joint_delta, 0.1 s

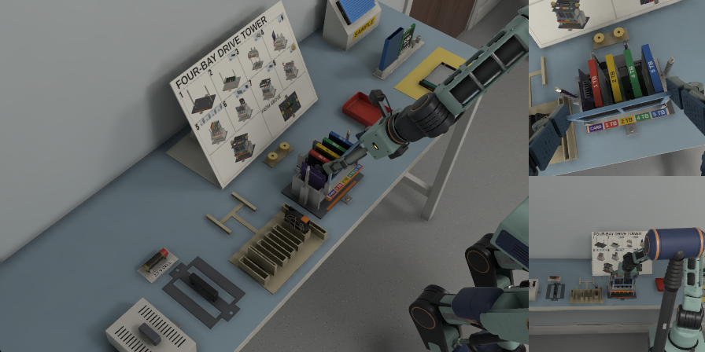R joints 7 23 65 123 105 -46 100, 443 307 151, 58 8 -81, 13 -99 0, 119. Torso joints 278. Base. Camera -116 1136 1212, 45 -46 -76, -68 -73 4

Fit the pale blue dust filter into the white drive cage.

R484526486510455494541491 B500500500
